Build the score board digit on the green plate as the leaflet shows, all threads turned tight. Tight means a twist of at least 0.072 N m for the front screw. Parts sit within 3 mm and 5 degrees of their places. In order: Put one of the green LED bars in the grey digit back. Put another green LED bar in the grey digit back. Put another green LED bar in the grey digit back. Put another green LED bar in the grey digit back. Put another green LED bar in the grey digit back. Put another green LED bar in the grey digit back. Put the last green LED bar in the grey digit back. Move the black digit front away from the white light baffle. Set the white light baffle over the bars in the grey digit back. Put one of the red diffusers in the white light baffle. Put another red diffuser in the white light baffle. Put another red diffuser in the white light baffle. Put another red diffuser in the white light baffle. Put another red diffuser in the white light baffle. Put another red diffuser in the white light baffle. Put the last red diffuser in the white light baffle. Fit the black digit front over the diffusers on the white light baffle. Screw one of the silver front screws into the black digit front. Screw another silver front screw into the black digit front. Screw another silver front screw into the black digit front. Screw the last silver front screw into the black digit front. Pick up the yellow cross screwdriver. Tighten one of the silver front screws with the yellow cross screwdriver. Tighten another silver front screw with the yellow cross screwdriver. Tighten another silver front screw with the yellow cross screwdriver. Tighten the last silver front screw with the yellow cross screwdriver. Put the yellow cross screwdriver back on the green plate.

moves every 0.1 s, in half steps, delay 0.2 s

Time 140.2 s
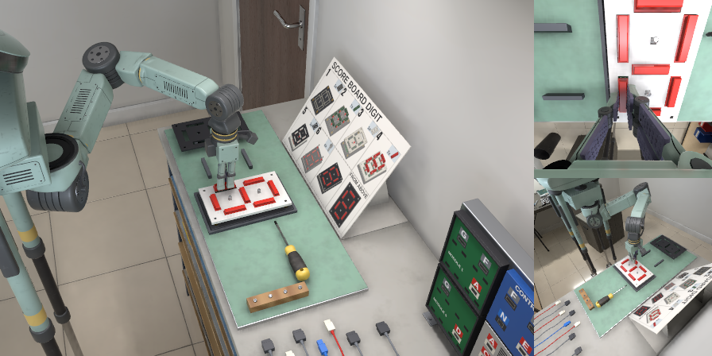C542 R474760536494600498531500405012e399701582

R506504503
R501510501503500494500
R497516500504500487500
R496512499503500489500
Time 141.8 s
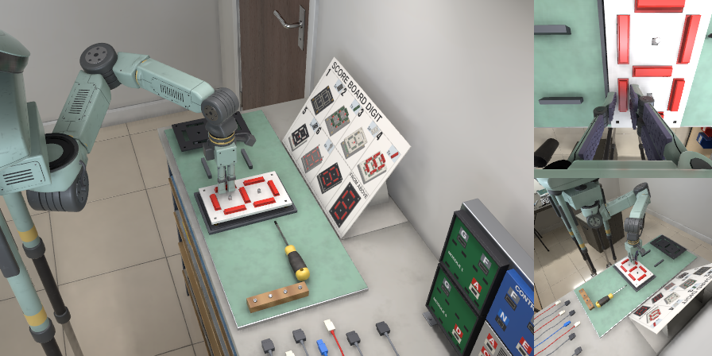C542 R474760536500600500530500405022e396701582

R472472566500546500540
R464490586500562500540
R459500596500570500540
R459500599500570500540e431526506
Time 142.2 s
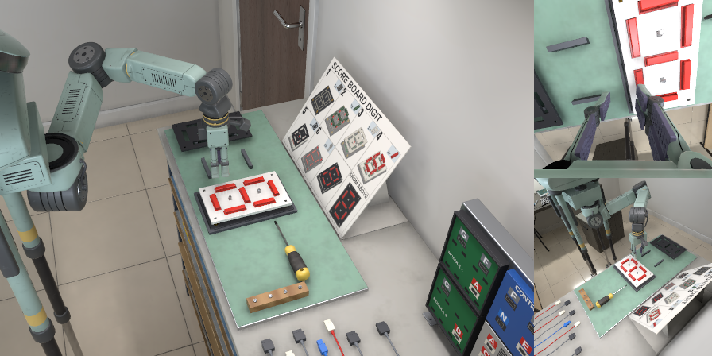C542 R468753549500600500499500400050e385704584

R456502601500572500540e429510499
R456500598501572501538e436510498
R458500600503572500500e442498492
R458500600501572499500e448504492
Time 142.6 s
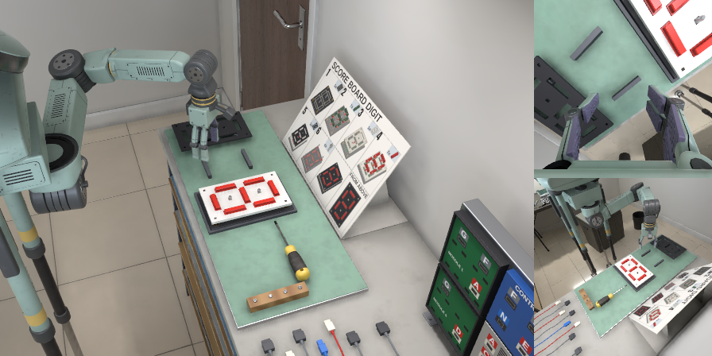C542 R459753570500600499450499413085e371709585

R456500601500574500500e453494490
R459504596500570500500e462492490
R465518579503558500500
R474532559503544500500
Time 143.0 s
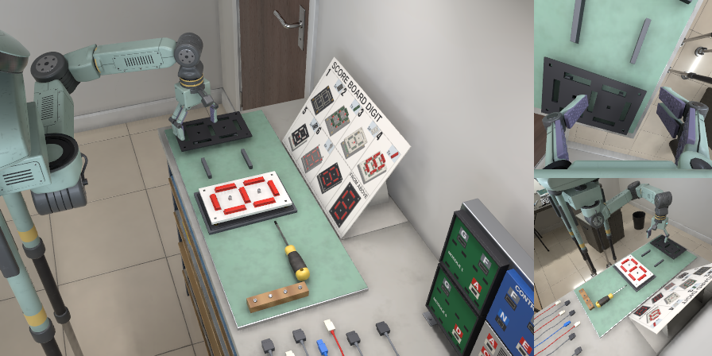C542 R450754591501600498414500449106e361708583

R487540532501524501500
R496538513501510501500
R501526501
R500514500
